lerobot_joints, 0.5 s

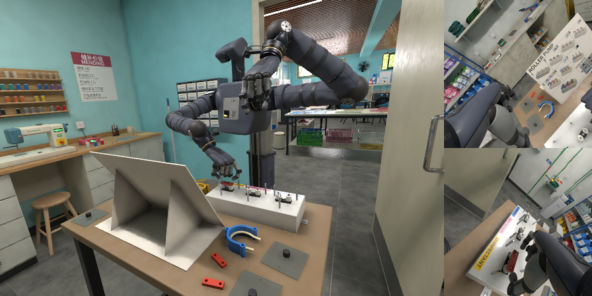R joints 75 -11 -89 71 94 -56 -34, 391 257 103, 1 0 -100, -34 94 0, 34, tips 15 13 113, 16 79 108, 6 44 63, -10 42 56, -22 42 51. L joints 81 91 -46 116 86 -91 29, 419 444 376, -1 3 -100, -99 -10 1, 43, tips 15 -8 119, 15 -88 123, 6 -43 74, -10 -40 66, -22 -39 60. Torso joints 753. Base. Camera 849 824 415, -60 -76 -25, -77 63 -7
{"right_j1.pos": 75.2, "right_j2.pos": -11.2, "right_j3.pos": -89.5, "right_j4.pos": 71.1, "right_j5.pos": 94.3, "right_j6.pos": -56.3, "right_j7.pos": -33.8, "right_grip.pos": 35, "right_thumb_x.pos": 15.3, "right_thumb_y.pos": 12.9, "right_thumb_z.pos": 112.5, "right_index_x.pos": 15.7, "right_index_y.pos": 78.6, "right_index_z.pos": 108.1, "right_middle_x.pos": 6.4, "right_middle_y.pos": 44.4, "right_middle_z.pos": 63.4, "right_ring_x.pos": -10.3, "right_ring_y.pos": 42.0, "right_ring_z.pos": 56.4, "right_little_x.pos": -21.9, "right_little_y.pos": 41.9, "right_little_z.pos": 51.1, "left_j1.pos": 81.4, "left_j2.pos": 91.4, "left_j3.pos": -45.9, "left_j4.pos": 116.1, "left_j5.pos": 86.1, "left_j6.pos": -91.0, "left_j7.pos": 28.7, "left_grip.pos": 44, "left_thumb_x.pos": 15.5, "left_thumb_y.pos": -8.2, "left_thumb_z.pos": 118.6, "left_index_x.pos": 15.0, "left_index_y.pos": -88.1, "left_index_z.pos": 122.8, "left_middle_x.pos": 6.0, "left_middle_y.pos": -43.4, "left_middle_z.pos": 74.5, "left_ring_x.pos": -10.0, "left_ring_y.pos": -40.2, "left_ring_z.pos": 66.1, "left_little_x.pos": -21.6, "left_little_y.pos": -39.0, "left_little_z.pos": 59.6, "t1.pos": 752.8, "forward.pos": 0.0, "left.pos": 0.0, "turn_left.pos": 0.0}

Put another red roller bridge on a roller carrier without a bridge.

{"right_j1.pos": 81.8, "right_j2.pos": -2.8, "right_j3.pos": -84.6, "right_j4.pos": 72.9, "right_j5.pos": 102.8, "right_j6.pos": -63.1, "right_j7.pos": -40.0, "right_grip.pos": 36, "right_thumb_x.pos": 15.3, "right_thumb_y.pos": 13.7, "right_thumb_z.pos": 110.1, "right_index_x.pos": 14.8, "right_index_y.pos": 80.9, "right_index_z.pos": 111.0, "right_middle_x.pos": 6.3, "right_middle_y.pos": 43.8, "right_middle_z.pos": 73.2, "right_ring_x.pos": -10.2, "right_ring_y.pos": 40.6, "right_ring_z.pos": 63.6, "right_little_x.pos": -20.7, "right_little_y.pos": 38.6, "right_little_z.pos": 58.2, "left_j1.pos": 74.5, "left_j2.pos": 96.5, "left_j3.pos": -55.4, "left_j4.pos": 106.1, "left_j5.pos": 94.4, "left_j6.pos": -70.7, "left_j7.pos": -5.2, "left_grip.pos": 37, "left_thumb_x.pos": 15.4, "left_thumb_y.pos": -13.1, "left_thumb_z.pos": 114.6, "left_index_x.pos": 15.5, "left_index_y.pos": -81.1, "left_index_z.pos": 116.8, "left_middle_x.pos": 6.0, "left_middle_y.pos": -43.4, "left_middle_z.pos": 73.0, "left_ring_x.pos": -10.1, "left_ring_y.pos": -40.3, "left_ring_z.pos": 65.6, "left_little_x.pos": -21.4, "left_little_y.pos": -38.9, "left_little_z.pos": 59.7, "t1.pos": 752.4, "forward.pos": 0.0, "left.pos": 0.0, "turn_left.pos": 0.0}
